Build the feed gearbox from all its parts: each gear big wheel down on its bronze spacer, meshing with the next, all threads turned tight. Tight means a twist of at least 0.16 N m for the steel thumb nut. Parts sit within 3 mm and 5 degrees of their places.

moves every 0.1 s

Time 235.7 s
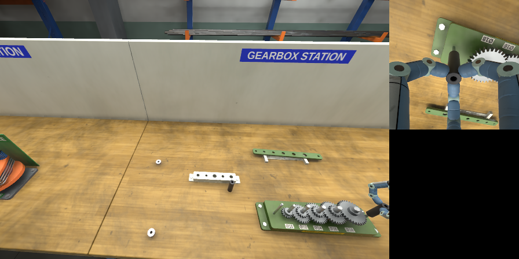C542 R655629297500600500404500527015t500484632i513508631m486507632e590521258

R500529500
R500521500
R500513500
R500506500
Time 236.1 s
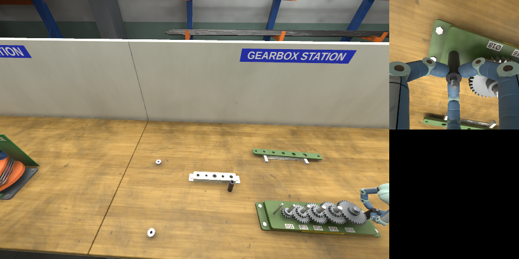C542 R655637297500600500404500527015t500484632i513508631m486507632e594524261

hold
hold
Rt500504498i495497497m506497497
Rt500501500i499500500m501500500
Rt500498500i502501500m498501500
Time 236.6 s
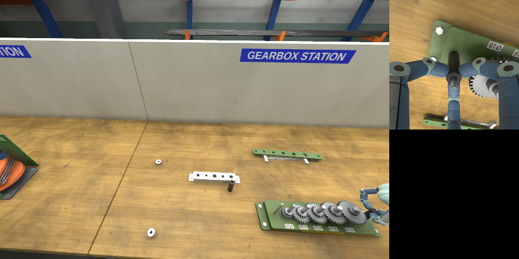C542 R655637297500600500404500527017t500483632i514508632m485508632e594524261

Rt500496500i503502500m496502500
Rt500493500i506503500m495503500
Ri506503500m495503500
Ri504502500m497502500
